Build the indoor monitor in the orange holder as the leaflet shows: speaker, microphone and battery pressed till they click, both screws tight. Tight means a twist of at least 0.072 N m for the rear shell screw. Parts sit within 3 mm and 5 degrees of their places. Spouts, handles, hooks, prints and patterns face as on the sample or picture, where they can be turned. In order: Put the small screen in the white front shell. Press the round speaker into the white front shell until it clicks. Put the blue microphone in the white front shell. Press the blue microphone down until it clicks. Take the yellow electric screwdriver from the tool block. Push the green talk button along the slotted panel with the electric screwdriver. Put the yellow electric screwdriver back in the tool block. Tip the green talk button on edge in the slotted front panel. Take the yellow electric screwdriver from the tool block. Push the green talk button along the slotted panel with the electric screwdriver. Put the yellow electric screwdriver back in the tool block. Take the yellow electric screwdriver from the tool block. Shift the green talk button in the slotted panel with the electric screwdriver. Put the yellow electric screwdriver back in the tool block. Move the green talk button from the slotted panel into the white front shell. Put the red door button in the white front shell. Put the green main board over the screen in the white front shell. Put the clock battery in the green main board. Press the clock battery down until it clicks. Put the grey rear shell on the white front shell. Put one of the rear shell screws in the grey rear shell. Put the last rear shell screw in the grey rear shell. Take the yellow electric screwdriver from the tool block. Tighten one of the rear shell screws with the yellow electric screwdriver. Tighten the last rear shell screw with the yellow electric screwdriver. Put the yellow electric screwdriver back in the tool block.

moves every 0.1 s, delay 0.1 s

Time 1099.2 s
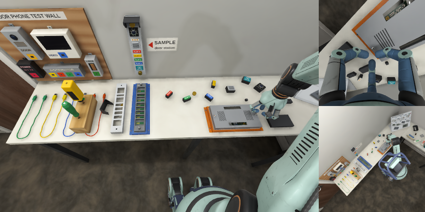C558 R623652332504600500458502591017t500483632i515508633m486509633e582527287

R500500500500499502500
hold
R500500500500500500500
hold
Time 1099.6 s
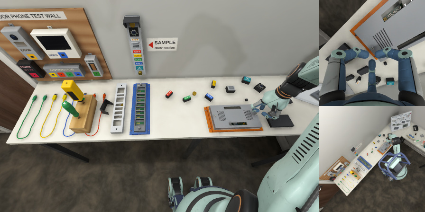C558 R623652332500600500457500590017t500483632i515508633m486509633e582527287

Rt500492506i506504506m493504506
Rt500474515i524514515m476514515
Rt500450516i542525516m457524516
Rt500450508i543525508m457525508
Rt500464499i534520499m466519499
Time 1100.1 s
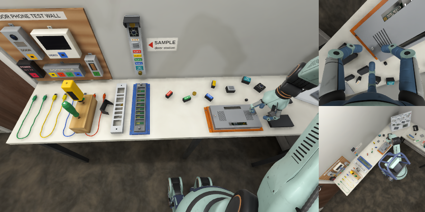C558 R623652332500600500457500590090t500446650i545526650m455526650e582527287

Rt500481496
hold
hold
Rt500499500
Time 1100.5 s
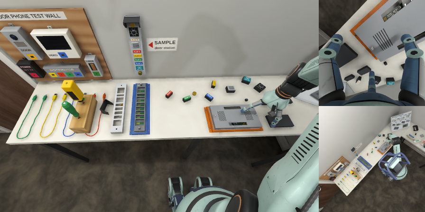C558 R623652332500600500457500590142t500419647i570541647m430540647e582527287

Rt500503500i498498499m502499499
R500498500t500515500i490494499m510495499
R500496500t500513500i490494500m509495500
Rt500510500i490494500m509495500
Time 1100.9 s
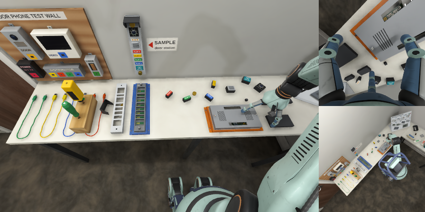C558 R623651332500600500457500590130t500428647i564537647m437537647e582526286

R500498500t500505500i490494500m509494500
Rt500504500i490494500m509494500
R500500500t500505500i490494500m509494500
Rt500506500i490494500m510495500
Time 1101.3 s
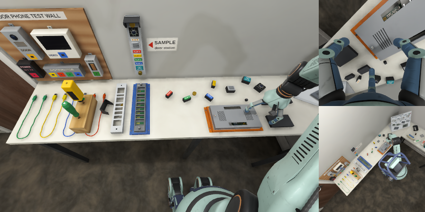C558 R623650332500600500457500590107t500436647i552530647m447530647e582526286

Rt500507500i490494500m510495500
Rt500508500i490494500m510495500 B500501500
Rt500509500i490494500m510494500 B500506500
Rt500509500i495498500m509495500 B499512500
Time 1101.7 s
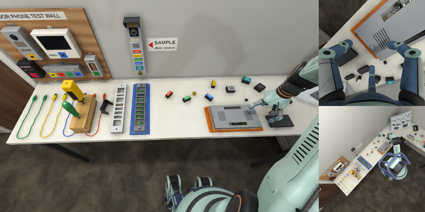C558 R623651332500600500457500590086t500443647i541523647m457525647e582526286

Rt500508500i495498500m504497500 B499518500
Rt500511500m503498500 B499522500
Rt500502499i495497499m505497499 B499527500
R500500500t500503499i493496498m508496498 B499530500
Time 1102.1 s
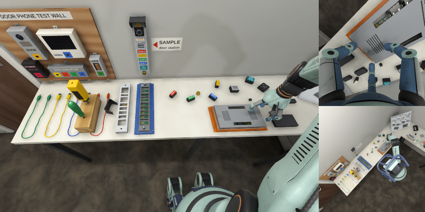C558 R623651332500600500457500590066t500457647i534520647m465520647e580526286

Rt500502500i499499500m502499500 B498533500
Rt500507499i496498499m504498499 B498535500
Rt500504500i504502501m496502501 B498535500
B498535500
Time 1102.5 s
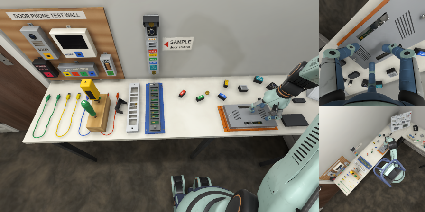C558 R623650332500600500457500590056t500461646i530517646m470517646e580526286

B498534500
B499532500
B499529500
B499525500
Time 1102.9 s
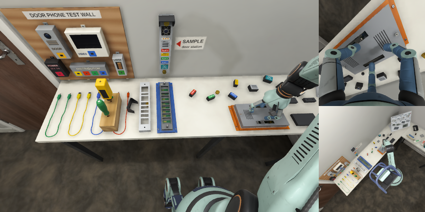C558 R623650332500600500457500590061t500461646i534519647m467519647e581526286

B499520500
B499514500
B499509500
hold
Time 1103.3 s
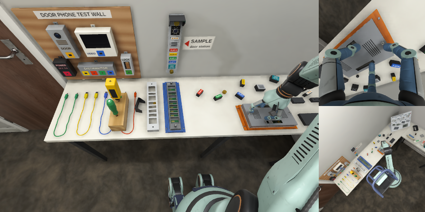C558 R623650332500600500457500590061t500461646i534520647m466519647e582526286

hold
hold
hold
hold
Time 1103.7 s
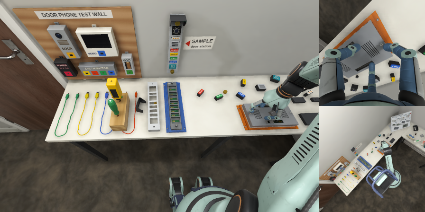C558 R623651332500600500457500590061t500461646i534520647m466519647e582526286

R495499500
R489497501500499500500
R480494502500497500500
R470491503500497500500
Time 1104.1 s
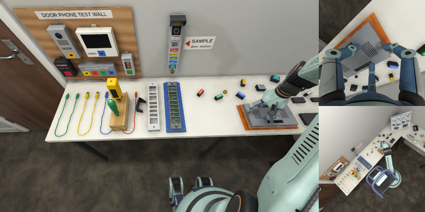C558 R620650333500600500457500590061t500461646i534520647m466519647e581525286

R460488504500496500500
R453487504500495500500
R450486505500494501500
R450485505500494501500
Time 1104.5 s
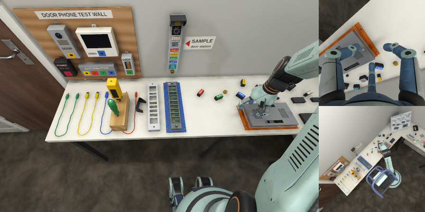C558 R602644335501600500450500587061t500461646i534520647m466519647e569519282

R449485505500494501500
R449486504500495501500
R450486504500495500500
R449485505500494500500
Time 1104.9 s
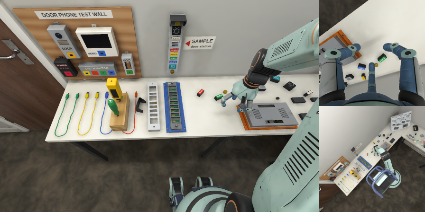C558 R580638337501600500443500582061t500461646i534520647m466519647e559514277

R450485505500494501500
R450486505500495501500
R450486505499495501500
R450486505499494501500
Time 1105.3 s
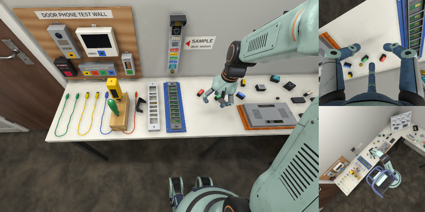C558 R558632339501600500436500577061t500461646i534520647m466519647e551512273

R450486504500494501500
R450485504500495501500
R449485504500495501500
R449486505500494501500
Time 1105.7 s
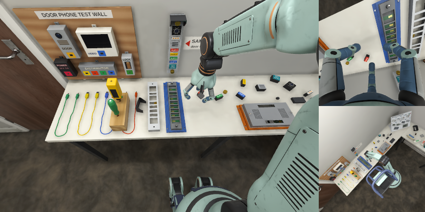C558 R539626341501600500431501572061t500461646i534520647m466519647e547511272

R450486505500494501500
R451486504500495501500
R449486504500495501500
R449486505500494501500
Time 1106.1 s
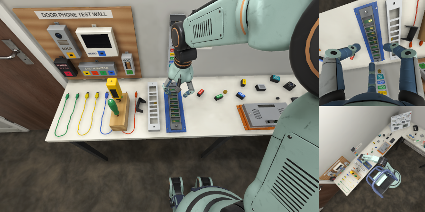C558 R514619343501600500424501566061t500461646i534520647m466519647e540513274

R450485505500494501500
R451486504500494501500
R450486504500495501500
R449486504500495501500
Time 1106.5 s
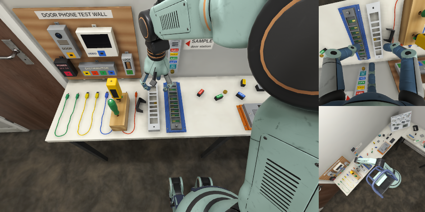C558 R492613346501600500419500559061t500461646i534520647m466519647e531516277

R449487505500495501500
R450488505500495501500
R449490505500495500500
R450493504500495500500
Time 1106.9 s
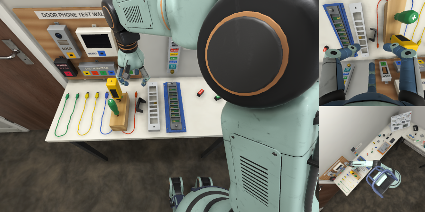C558 R470607348500600500415500552061t500461646i534520647m466519647e520523283

R456496504
R465498503500498501500
R476500502
R486500501
